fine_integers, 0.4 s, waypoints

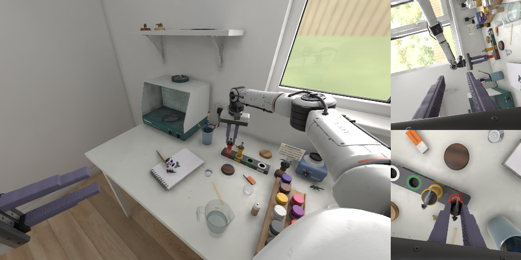R 532 -552 99, 0 0 -100, 81 58 0, 22. L 430 26 317, 1 -100 0, 8 0 -100, 46. Base. Head -35 34. Camera 143 -51 580, 68 -47 -56, -57 -82 0
53226,-55162,9939,-14319,-27925,49,2160,43016,2604,31717,819,21773,-21761,4641,0,0,0,-6094,5938

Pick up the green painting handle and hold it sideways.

53250,-55166,13999,-14327,-27923,43,2160,43005,2594,31741,821,21773,-21760,4641,-28,1,0,-6088,5937
